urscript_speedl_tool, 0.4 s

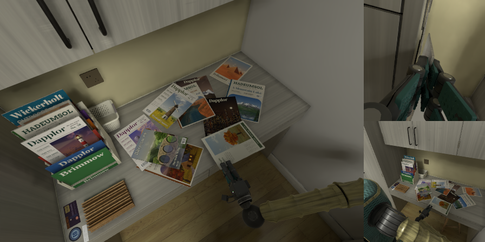R 144 887 333, -35 0 94, 5 -100 2, 3. Base. Camera 909, -6 83 56, 100 7 0

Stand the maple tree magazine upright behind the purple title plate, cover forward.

speedl(in_tool([-0.051, 0.172, -0.013, 0.08, 0.10, 0.76]), a=5)
rq_move(255)
set_base([0.000, 0.000, 0.000])
